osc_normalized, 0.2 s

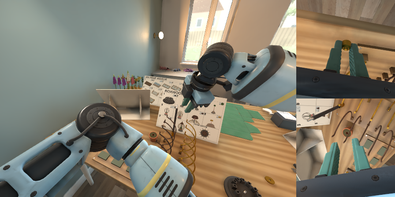R 583 -95 337, 37 12 -92, -88 -26 -39, 24. L 361 -108 40, 37 -9 -93, 31 95 3, 15. Base. Head 8 28. Camera 207 13 564, 88 12 -47, 14 -99 0

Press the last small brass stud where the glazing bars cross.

[0.000, 0.000, 0.000, 0.000, 0.000, 0.000, 0.57, -0.116, 0.128, 0.115, 0.097, 0.128, -0.114, 1.00, 0.000, 0.000, 0.000, 0.000, 0.000]
